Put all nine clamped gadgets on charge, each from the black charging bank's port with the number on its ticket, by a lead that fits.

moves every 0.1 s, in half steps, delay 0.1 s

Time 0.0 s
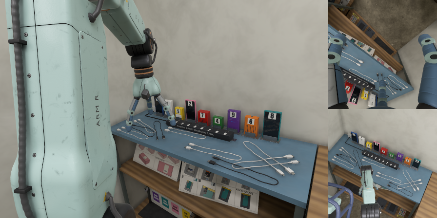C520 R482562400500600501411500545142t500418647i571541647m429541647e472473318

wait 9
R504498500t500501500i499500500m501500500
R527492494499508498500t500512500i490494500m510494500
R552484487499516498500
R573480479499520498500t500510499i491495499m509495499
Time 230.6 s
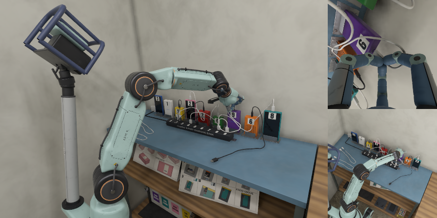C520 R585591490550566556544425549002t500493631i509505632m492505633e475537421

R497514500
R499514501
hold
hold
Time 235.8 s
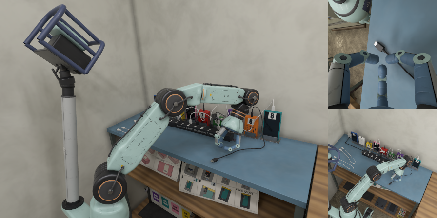C520 R551618432449583475574556536015t500484632i514508633m487508632e500556423

R493510496
R487518493
R480524488
R478528488
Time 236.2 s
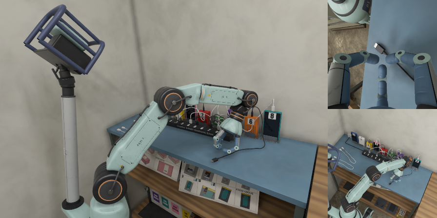C520 R548622430449583475574556536015t500484632i514508633m487508632e498554423

R480528488
R485526490
R492522494
R496516499
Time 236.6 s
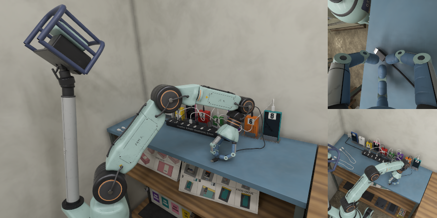C520 R545627428449583475574556536015t500484632i514508633m487508632e496552423

R499512501
R500508500
hold
hold
R500506500t500505500i495498500m504499501
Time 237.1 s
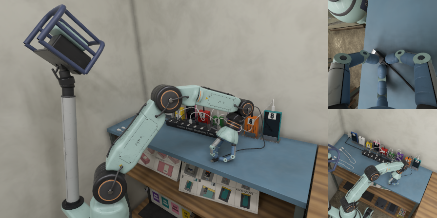C520 R545629428450583475574556537014t500484632i514507633m487507632e496552423

R501508499
Rt500505500m504499500
Rt500504500i495499500m505499500
R499506501t500504500i495499500
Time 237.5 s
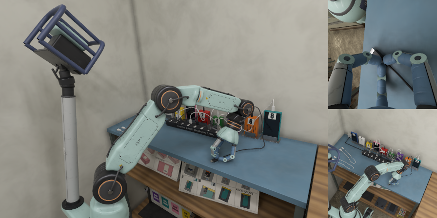C520 R545629428450583475574556537005t500490632i510504633m490504632e496552423

Rt500500499i499501499m501501500
Rt500501499i496499497m504499497
Rt500502498i496498496m505499496
Rt500502499i496499497
hold
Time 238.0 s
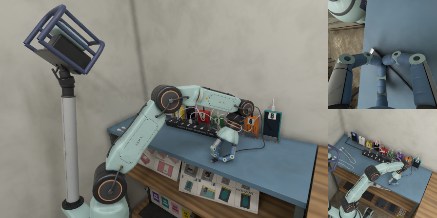C520 R545629429450583475574556537004t500490631i509504632m490504633e496552423

Rt500502500
hold
R499500499
R499496499
R499488499
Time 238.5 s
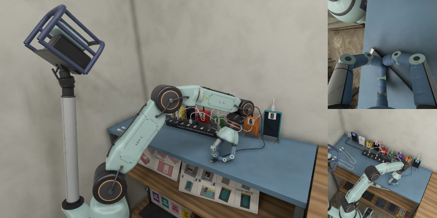C520 R545629428450583475574556537002t500492631i508504632m491504632e496552423

R497480500i497499498m503499498
R489474497
R482468493
R479468493
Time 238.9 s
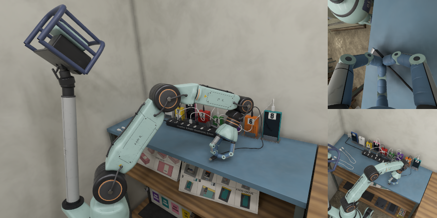C520 R542624428450583475574556537002t500492631i508504632m491504632e493549422

R482474495
R489486497
hold
hold
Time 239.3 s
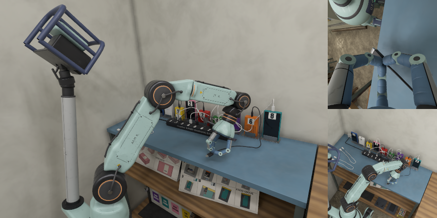C520 R540620427450583475574556537002t500492631i508504632m491504632e491547421

hold
hold
R500476500503500494500
R499452504509500489500
R492444527519492476500
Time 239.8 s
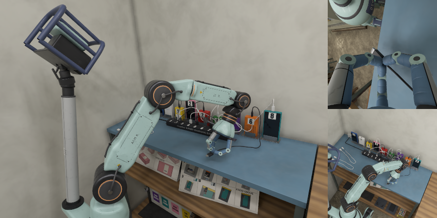C520 R540617427452584476576554537002t500492631i508504632m491504632e487544420

R489452552530486465500
R483464572537482458500
R482476582542480457500
R480482586545480457500i496498498m504498498
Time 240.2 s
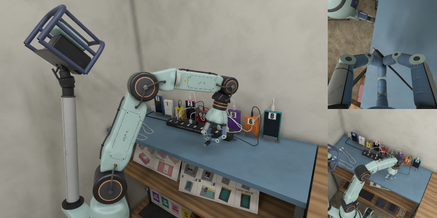C520 R538608440477597494580522555002t500492631i508504632m491504632e468533417

R483486586545482457500m505498497
R482486587545486454500i495498497
R483488589543488453500t500502499
R483488594543488453500
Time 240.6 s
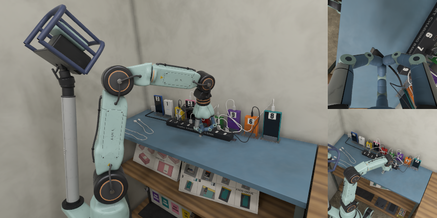C520 R535605459509597524573477565002t500492631i508504632m491504632e449527411

R487492596540490455500
R498498590535494461500
R510508585527498468500
R523516573519500473500
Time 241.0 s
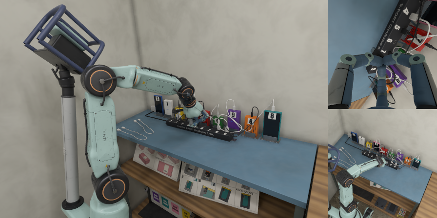C520 R534603480534580549556441558002t500493631i508504632m491504632e443526407

R530522560512502480500
R533524551509504486500
R532524544507504487500
R530522537504504490500
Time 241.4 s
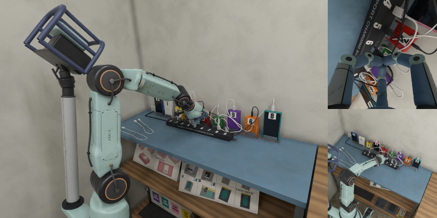C520 R541608492546570554548429551001t500493631i508504632m491504632e451528412

R524518530503502494500
R514510517
R504502507501500499500
hold
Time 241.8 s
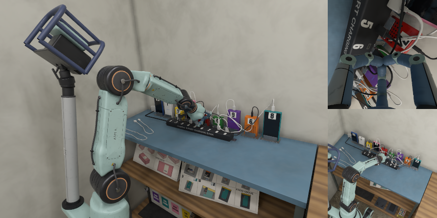C520 R545610497549568555546426550001t500493631i508504632m491504632e454529415

hold
R497504500497498497500
R496508499494496494500
R493510498493496493500
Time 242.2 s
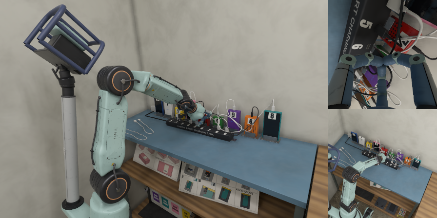C520 R545611497549567555545426550001t500493631i508504632m491504632e454529415

R493510498493496493500
R499508499
R506506500
R508506503497500500500
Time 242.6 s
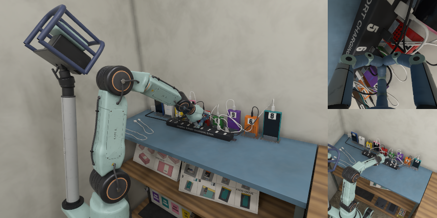C520 R544612497551567553540426554001t500493631i508504632m491504632e454529415

R508506503
R504506501500500500500
R501508499
R499512499
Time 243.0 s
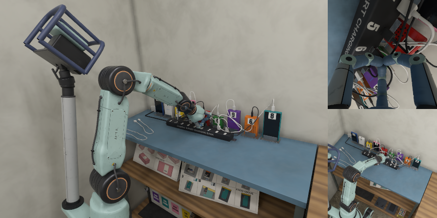C520 R546613498551568553540427555001t500493631i508505632m491504632e455529416

R497514500
hold
hold
hold
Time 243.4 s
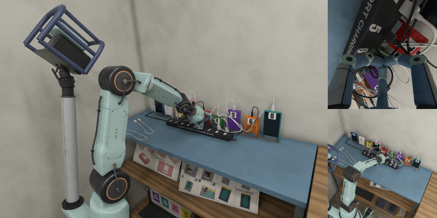C520 R545614497552567553540426555002t500494630i508506632m491506633e456529416

R499512501t500503498i492494494m509495494
R499518501499500501500t500506496i488491490m513492490
R499522501497500503500t500507495i486490489m515491488
R500524503
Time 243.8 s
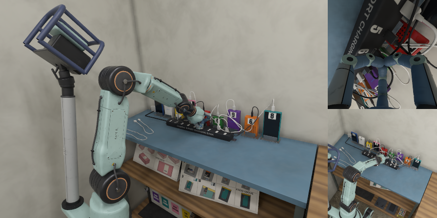C520 R545615497552567553539427555001t500496630i508507632m491506632e456529416

R500526503
R500530503499500504500
R500528503
R500532503i486489489
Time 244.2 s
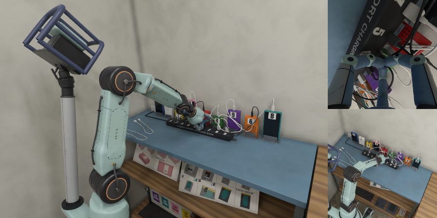C520 R545616497551567553540427555001t500496629i508507632m491507632e456530417

R501532504
R501528504
R503520506
R503510506
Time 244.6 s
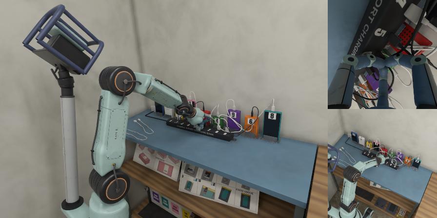C520 R545617497552567553540426555001t500497629i508508631m491508632e456530417

R503504506
R503498506
R501496504
R501496504
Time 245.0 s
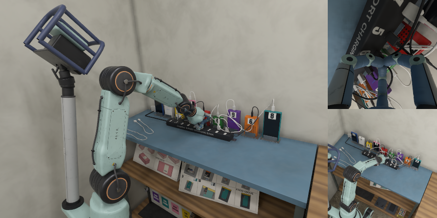C520 R545616497551569552541428556000t500495630i507505632m491505633e456530416

hold
hold
hold
R499492499t500507496i488493489m514493489
R494484494t500500499i495497494m507497494
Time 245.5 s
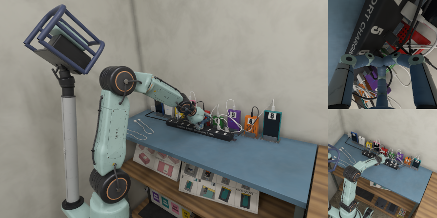C520 R545615497550569552541428556000t500494630i507504633m491504633e456529416

R485472481503506503500t500493501i503502499m499502498
R471464467508512506500t500491502i506504501m495505500
R454464455515518513500
R443468455519520520500m496503501
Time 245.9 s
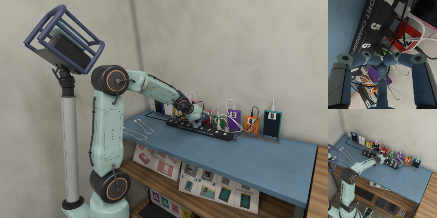C520 R539608491551568553548427548012t500486632i512507632m488507632e448527409

R425476486521520530500i502501500
R412488521523520539500
R410500548525520546500
R411504561525520551500
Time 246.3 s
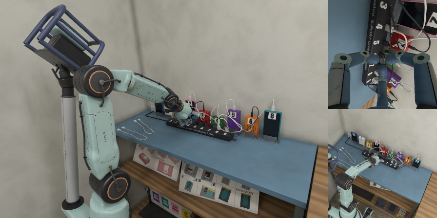C520 R521605493541571558573437526015t500484633i513508632m487508632e440525401

R415506562522520554500
R417506564517522555500
R421506562515524555500
R424506560512526555500
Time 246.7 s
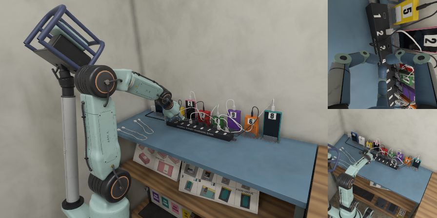C520 R503607506522575562595468504015t500484633i513508632m487508632e444525402

R424506560506528555500
R423506561503528555500
R424506560502528554500
R423506558499528554500
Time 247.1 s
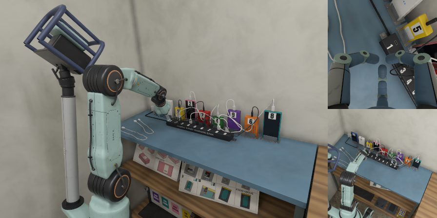C520 R486608519505578562598508482015t500484633i513508632m487508632e448527408

R421506559493530554500
R417508564491530554500
R414508566488530551500
R411508569486530549500
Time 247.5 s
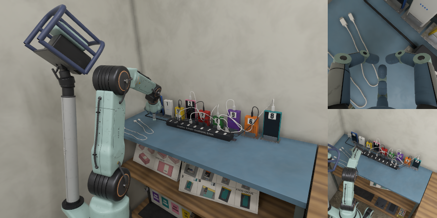C520 R468610532487581557581542459015t500484633i513508632m487508632e452529419

R411508569485528545500
R410510568484526541500
R420516561484520532500
R433524551487514527500
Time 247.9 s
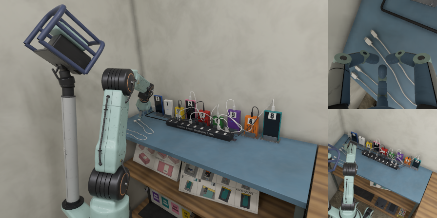C520 R449612546474582551557556440015t500484633i513508632m487508632e453535433

R453532537488510520500
R470536524490508513500
R484524512494506506500
R496508504499502501500
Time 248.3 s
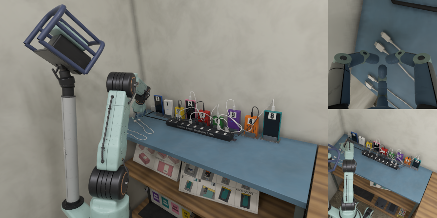C520 R441619552468583546547556432015t500484633i513508632m487508632e453539442

hold
R501500499
R500502500
R496512507
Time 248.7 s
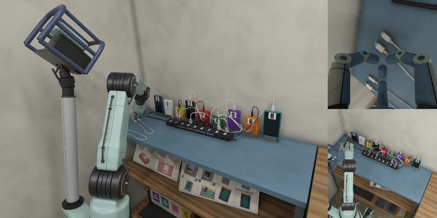C520 R441619552468583546547556432015t500484633i513508632m487508632e453539442

R488522514500498500500
R484532521
R484534521500498500500
R488530514
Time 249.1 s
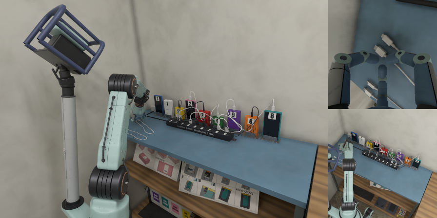C520 R439624555468583546548556432015t500484633i513508632m487508632e453541445

R494522508
R497516503
R500512500
hold
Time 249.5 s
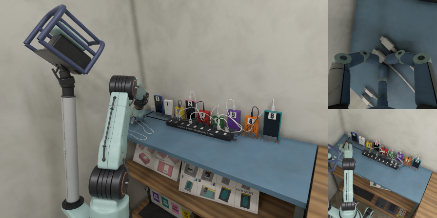C520 R438628557468583546548556433015t500484633i513507632m487508632e452543449

R500504500
hold
Ri500502501
Rt500505500i496499501m504497500
R499508501
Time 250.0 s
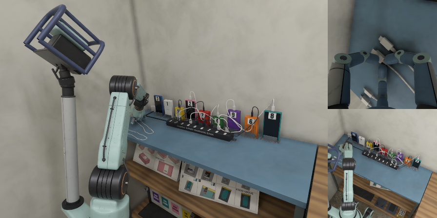C520 R438629557468583546548556433014t500485633i513506632m487508632e453543449

R497512503t500505500i496499500m504497500
Rt500505500i495498500m504498500
Rt500505500m505499500
Rt500502499i497500499m503500499
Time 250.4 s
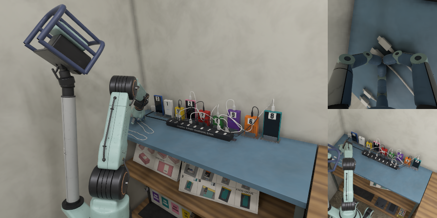C520 R438629557468583546548556433005t500490633i510504633m491505633e453544449

Rt500504497i494498496m506497496
Ri493498496
hold
hold
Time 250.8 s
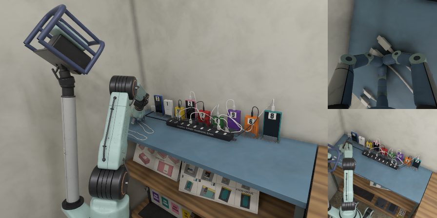C520 R438629557468583546548556433002t500493631i510503632m492504633e453544449

hold
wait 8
R496504501
R496500501
R497494503
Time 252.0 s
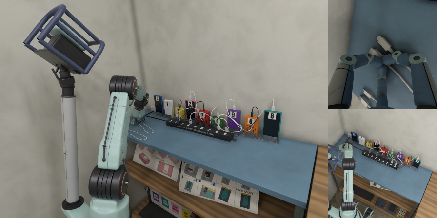C520 R438629557468583546548556433001t500493631i509503633m492504633e452544449

R499486501
R500476500
R500468500
R500468500
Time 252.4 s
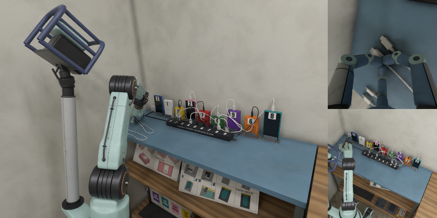C520 R437626557468583546548556433001t500493631i509504633m492504633e452543448

R500470500
R500482500
R500494500
hold
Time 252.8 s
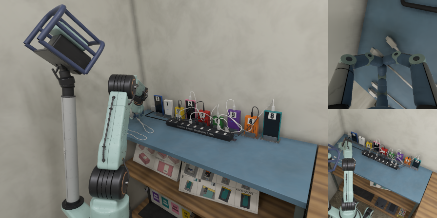C520 R437620557468583546548556433001t500493631i509504633m492504633e452542446

hold
R500478500503498497500
R504454496506494492500
R523446481510486476500
R543454464513480462500
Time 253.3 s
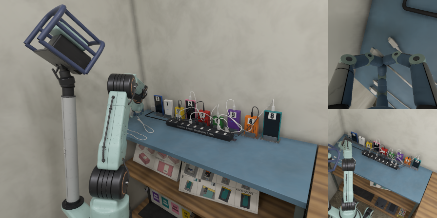C520 R439614556470583547553556436001t500493631i509504633m492504633e452539442

R557466453512476452500
R563480450509474446500
R563488450507470444500
R557490453505468445500
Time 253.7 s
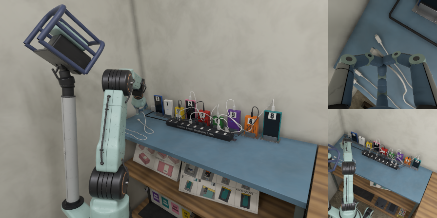C520 R452608546492585551581536453001t500493631i509504633m492504633e451533429

R555492456504466446500
R555492456501466446500
R552492458498466446500
R552492458497466445500
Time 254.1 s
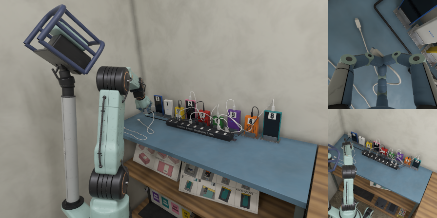C520 R464606537513583554597500476001t500493631i509504633m492504633e451529419

R552492458495466446500
R553492457494466448500
R557492459492466446500
R559494463491468448500
